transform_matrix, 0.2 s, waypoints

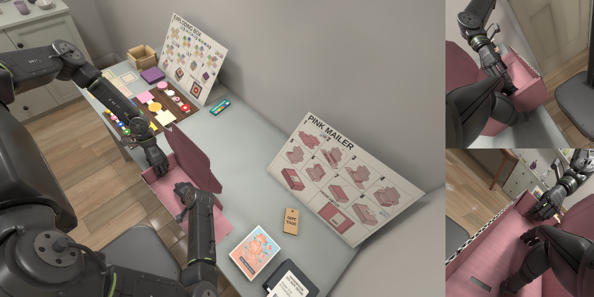R 364 -59 13, 1 3 -100, 4 100 3, 81, tips 13 -9 103, 18 89 104, 4 89 105, -10 90 102, -23 87 86. L 349 108 31, -15 0 -99, -2 100 0, 30, tips 13 -24 105, 17 -67 106, 3 -67 105, -10 -67 102, -23 -63 92. Base. Camera 218 -381 858, 41 39 -82, 74 -67 5
right matrix: -0.999 0.044 0.008 0.364 0.044 0.999 0.028 -0.059 -0.007 0.029 -1.000 0.013; gripper: 0.081; thumb: 0.013 -0.009 0.103; index: 0.018 0.089 0.104; middle: 0.004 0.089 0.105; ring: -0.010 0.090 0.102; little: -0.023 0.087 0.086
left matrix: -0.989 -0.022 -0.145 0.349 -0.022 1.000 0.001 0.108 0.145 0.004 -0.989 0.031; gripper: 0.030; thumb: 0.013 -0.024 0.105; index: 0.017 -0.067 0.106; middle: 0.003 -0.067 0.105; ring: -0.010 -0.067 0.102; little: -0.023 -0.063 0.092
base: 0.000 0.000 0.000

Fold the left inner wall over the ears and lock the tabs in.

right matrix: -0.999 0.043 0.005 0.363 0.044 0.999 0.032 -0.059 -0.003 0.033 -0.999 0.007; thumb: 0.013 -0.006 0.104; index: 0.017 0.089 0.104; middle: 0.003 0.088 0.106; little: -0.024 0.088 0.086
left matrix: -0.989 -0.022 -0.149 0.349 -0.026 0.999 0.025 0.109 0.148 0.029 -0.989 0.028; gripper: 0.026; thumb: 0.013 -0.028 0.105; index: 0.018 -0.066 0.105; middle: 0.004 -0.067 0.105; little: -0.024 -0.063 0.092
